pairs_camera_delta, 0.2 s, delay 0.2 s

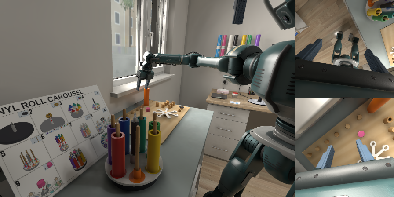R -38 -71 1034, -23 84 48, 77 -15 63, 58. L 213 -155 278, -4 96 29, -32 -28 90, 110. Base. Camera 426, 4 -96 -29

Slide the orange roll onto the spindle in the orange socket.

R: position x=+17 y=-17 z=+102 rotation rx=-0.1 ry=+9.8 rz=+2.7 | L: position x=+0 y=+0 z=+0 | base forward=+0 left=+0 turn_left=+0.0
